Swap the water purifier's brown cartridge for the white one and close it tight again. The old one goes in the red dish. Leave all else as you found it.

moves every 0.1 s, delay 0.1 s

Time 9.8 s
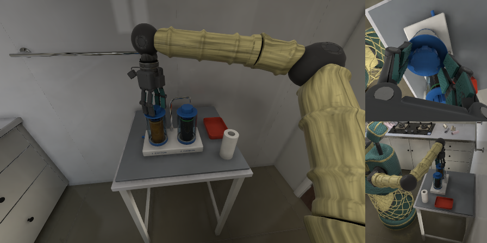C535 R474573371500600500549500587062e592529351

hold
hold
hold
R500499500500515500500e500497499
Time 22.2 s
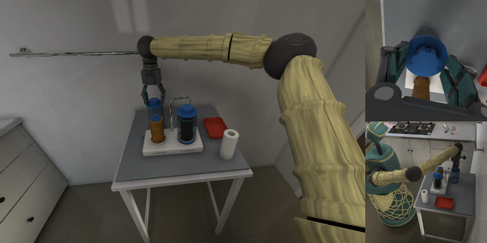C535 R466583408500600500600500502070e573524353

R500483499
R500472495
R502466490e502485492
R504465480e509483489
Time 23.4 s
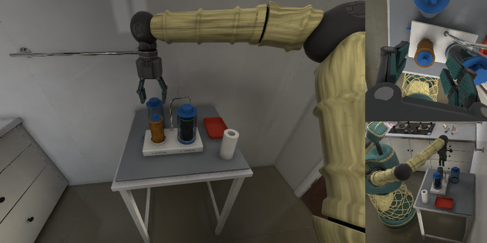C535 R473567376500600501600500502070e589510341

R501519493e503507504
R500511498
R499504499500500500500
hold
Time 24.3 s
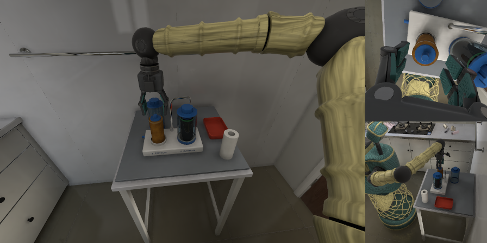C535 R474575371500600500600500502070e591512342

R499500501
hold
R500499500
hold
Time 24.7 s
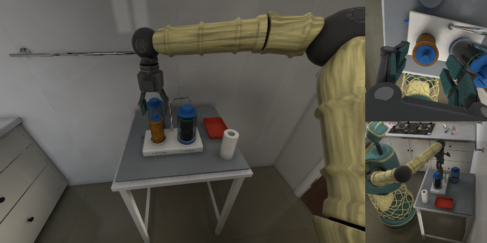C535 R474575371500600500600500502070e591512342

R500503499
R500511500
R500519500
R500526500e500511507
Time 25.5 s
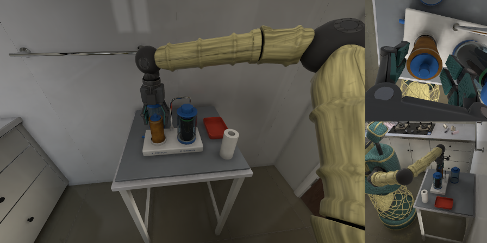C535 R474588371500600500600500502070e591517345

hold
R500500500500500500480
hold
hold
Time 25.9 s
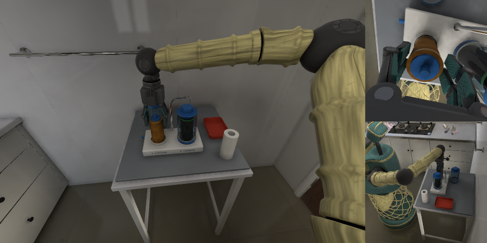C535 R474588371500600500600500502057e591517345

hold
hold
R500500500500500500492
hold
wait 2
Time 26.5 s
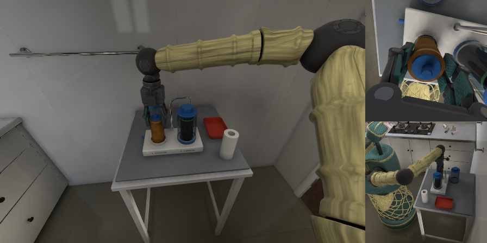C535 R474588371500600500600500502055e591517345

hold
R499501500
hold
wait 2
R500491500
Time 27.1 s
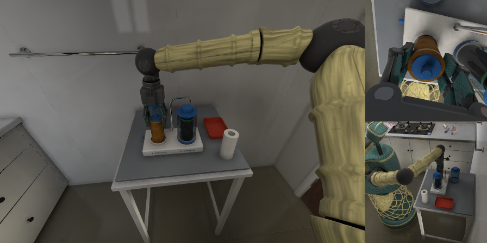C535 R474588371500600500600500502055e591517345

R500480500
R500464500e501488492
R501453500e501485491
R503447501e501482488
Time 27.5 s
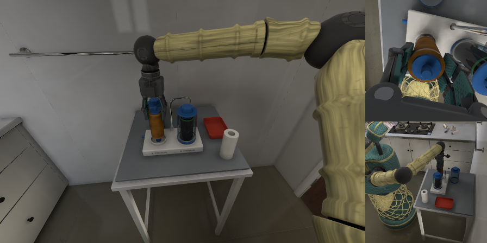C535 R474575371500600500600500502055e591512342

R505445502e501482487
R509445504e502483487
R513446506e504484486
R520449508e508487487
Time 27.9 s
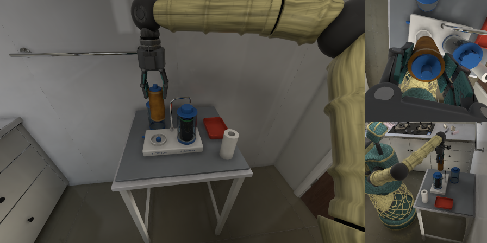C535 R478551373500600500600500502055e593505336

R527454511e513491488
R536464515e520496489
R544477518e526502490
R549490521e530508492
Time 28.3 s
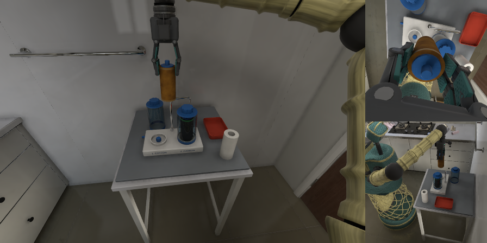C535 R493535379500600500600500502055e601503331

R550499521e532512493
R550505521e532514494
R551509521e532516493
R549515520e531518494
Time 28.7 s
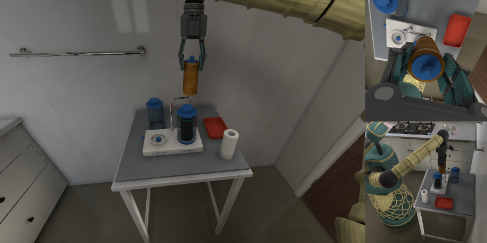C535 R515537389499600500600501501055e616509328

R548520520e530519494
R544525518e529520495
R541531516e528522495
R535538514e526523496
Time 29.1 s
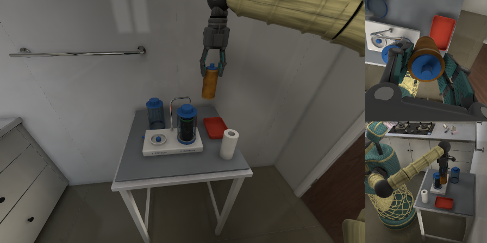C535 R535548397500600500600500502055e628519326

R530544512e523524497
R523548510e520524498
R517551507e517524499
R511550504e514522501
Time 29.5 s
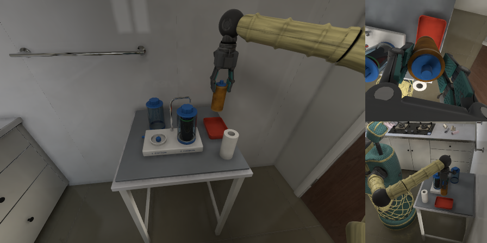C535 R546568402500600500600500502055e637529325

R506547502e512520501
R502536500e507515502
R500524499
R500511499
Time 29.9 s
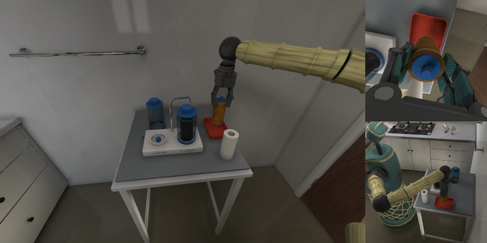C535 R548585402500600500600500502055e641536326

hold
R499499500
hold
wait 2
R499498499
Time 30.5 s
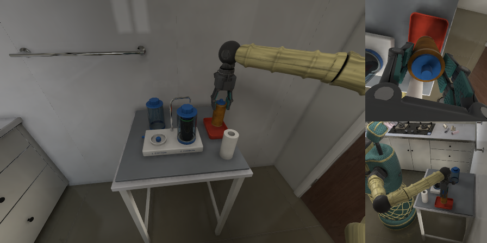C535 R548586403500600500600500502055e641536326

hold
hold
hold
R499505500
R499512500
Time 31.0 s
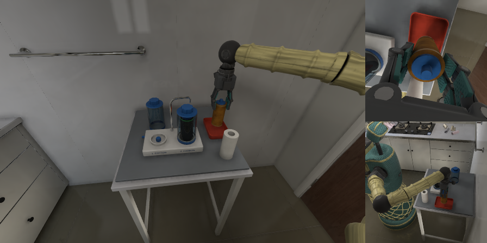C535 R547586402500600500600500502055e641536326

R500519499
R500521499
R500518499
R499512500500500500511
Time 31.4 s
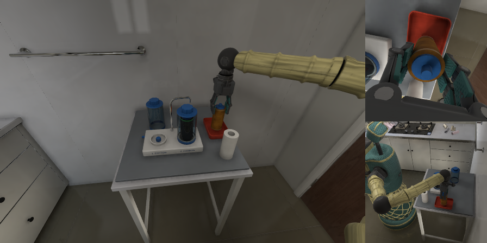C535 R547595402500600500600500502055e642539327

R499505500e501505501
Re501505501
hold
hold
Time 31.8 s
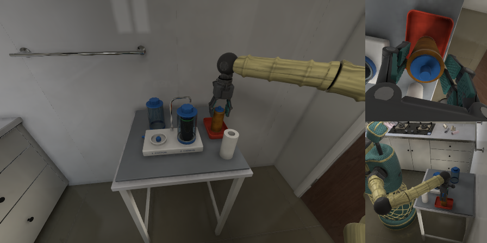C535 R547597402500600500600500502066e642540327

hold
R500491500
R500482500
R499478499
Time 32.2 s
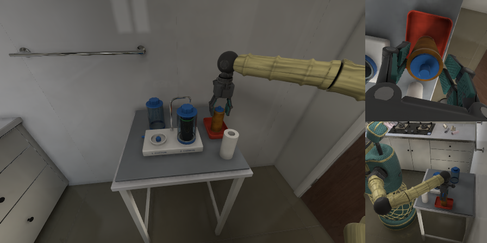C535 R547593403500600500600500502066e641538327

R499480499
R499488500
hold
hold
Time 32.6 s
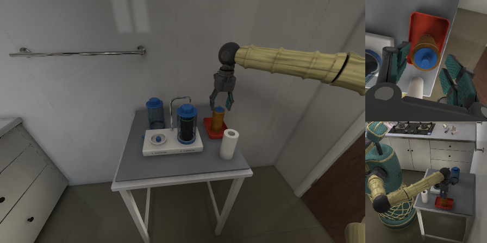C535 R547588402500600500600500502066e641536326

R500500500500500500460
R500499500500500500460
R500499500500500500460
R499500500500500500460
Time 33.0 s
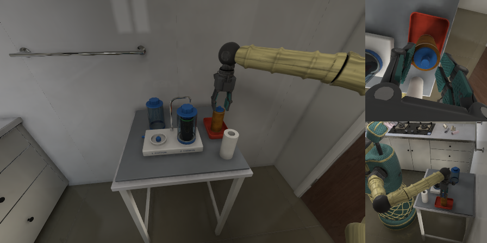C535 R547587403500600500600500502027e641536326

R499500499500500500473
hold
hold
hold
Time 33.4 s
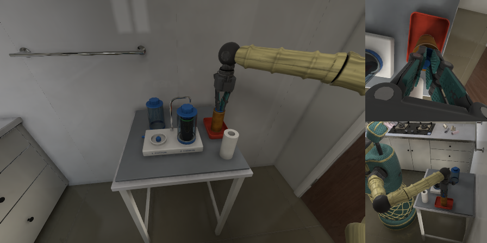C535 R547588402500600500600500502011e641536326

R500499500
R500497500
R500496500
R499496500
R499496500
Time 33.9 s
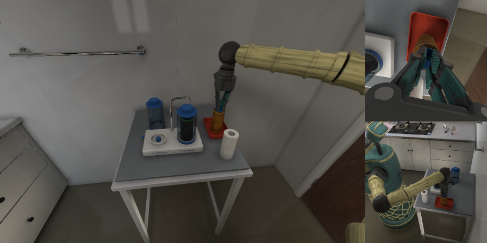C535 R547587403500600500600500502011e641536326

R499496500
R500496500
R500496500
hold
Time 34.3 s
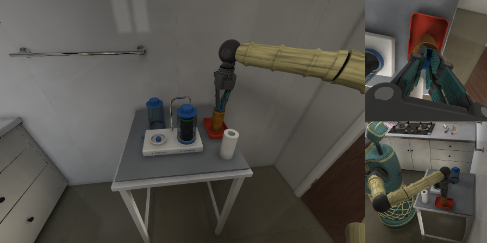C535 R547585403500600500600500502011e641535326

hold
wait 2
R500492499e500500500
R500483497e500497499
R500475489e503493494
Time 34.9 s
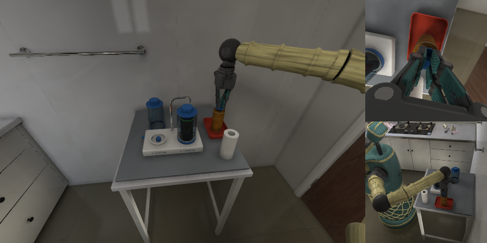C535 R548583402500600500600500502011e641534326

R500472479e506490488
R501477466e512492483
R502484456e518496479
R504491451e521500477
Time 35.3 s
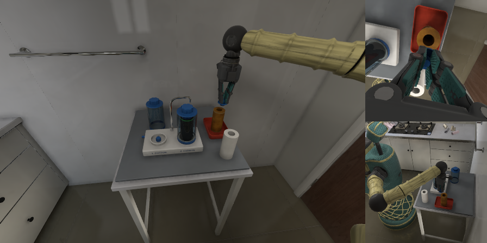C535 R548573391500600501600500501011e646531319

R503496449e520502477
R503499449e519503478
R503501451e518504479
R502507458e516507483
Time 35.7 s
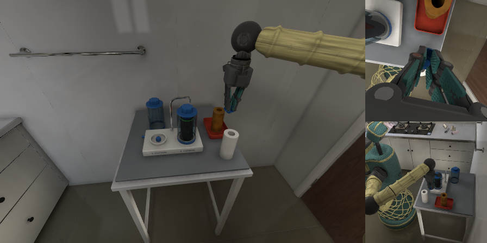C535 R550571370500600501600500502011e655533309

R502515467
R501518480
R500517491
R499511498
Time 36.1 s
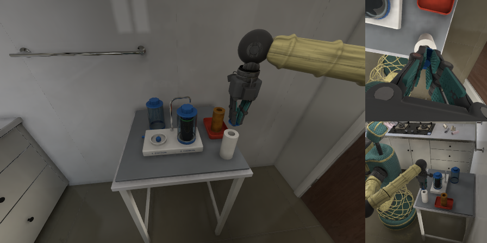C535 R551577358500600500600500502011e659536305

hold
hold
hold
R499507501
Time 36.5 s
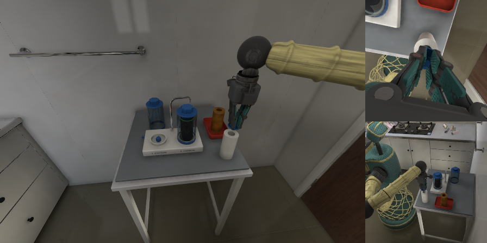C535 R551579358500600500600500502011e659536305

R499515502
R499518502
R500516501
R500515500
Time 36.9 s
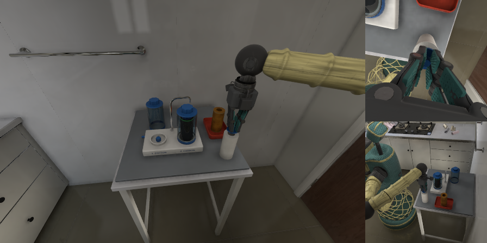C535 R551586358500600500600500502011e659538306

R499514499
R499513499e502507502
R500513500e501508503
R500513500
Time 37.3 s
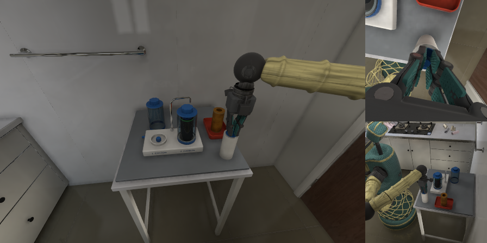C535 R551589359500600501600500502011e660540307

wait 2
R500506500
R500500500499500500540
R500499500499500500540
R500499500500500500540
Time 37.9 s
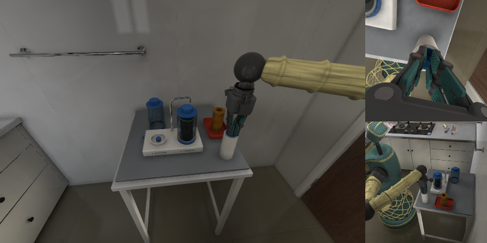C535 R551589358500600500600500501021e660540306

R500499500500500500538
hold
R499499500
R499501500
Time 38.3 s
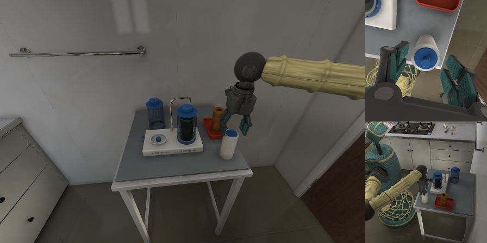C535 R551589358499600500600501501070e660540306

R499508500
R500516499
R500520499
R500518500
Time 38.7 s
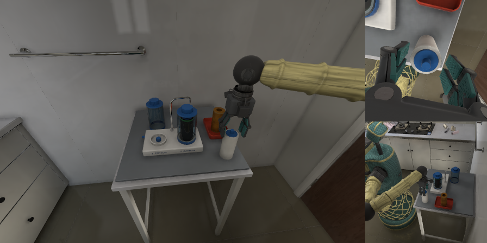C535 R551594358500600500600500501070e660542307

R499511500
hold
hold
R500499500500500500480
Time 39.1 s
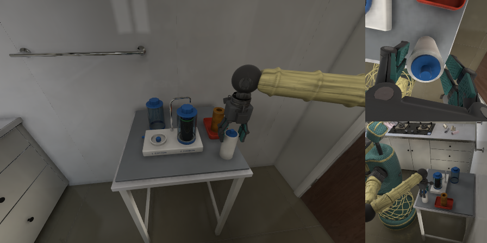C535 R551598358500600500600500502070e660542307

hold
hold
hold
hold
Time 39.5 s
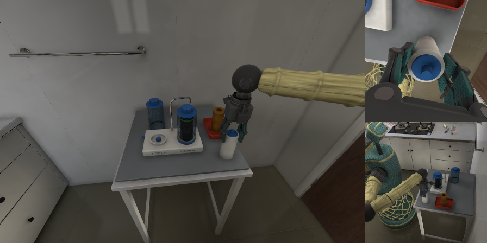C535 R551598358500600500600500502055e660542307

R499500499500500500493
R499500499500500500504
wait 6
R500501500
hold
hold
R500492500e498500501
